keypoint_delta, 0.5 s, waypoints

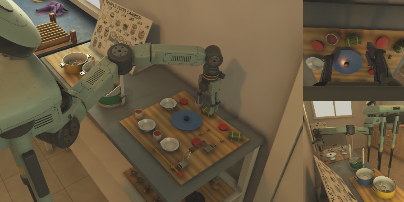R 241 888 1065, 0 100 -1, 62 -1 -79, 71. Base. Camera 1742, 0 63 78, 100 0 0

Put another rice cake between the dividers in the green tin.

R500540501501499503500500502 B500500500
